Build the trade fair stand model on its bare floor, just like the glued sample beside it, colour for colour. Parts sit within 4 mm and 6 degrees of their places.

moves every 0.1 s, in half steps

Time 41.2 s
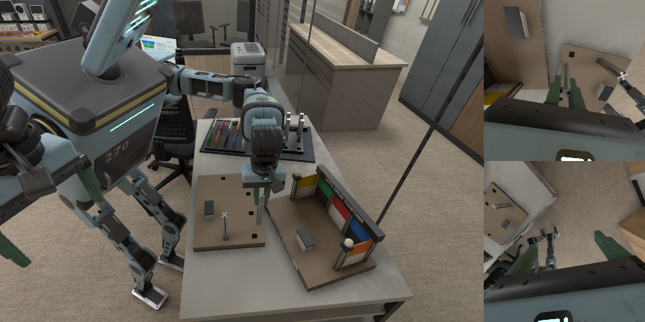C539 R436580302501600500459500409110e372561279 L515640365499600500400499493016e506588442

L480518460498498499500
L488516477498498499500
L496510491
hold
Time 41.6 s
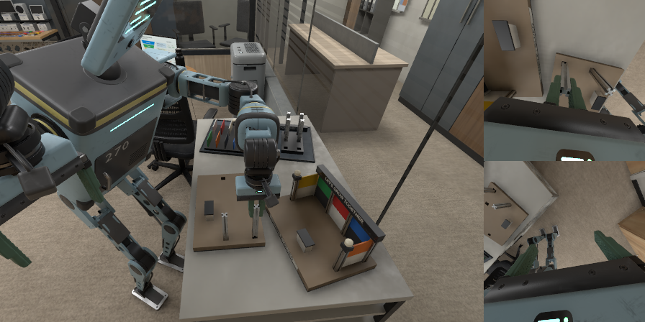C539 R436580302501600500459500409110e372561279 L512643359500600500400500492016e503590436

hold
hold
L500506500
L501510503
L501512503502500501500
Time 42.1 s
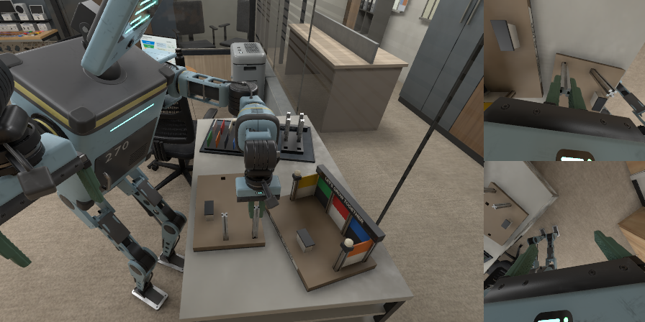C539 R436580302501600500459500409110e372561279 L512645359500600499400500492016e503590437

L502510501
L500508500
L500508500
L500512500
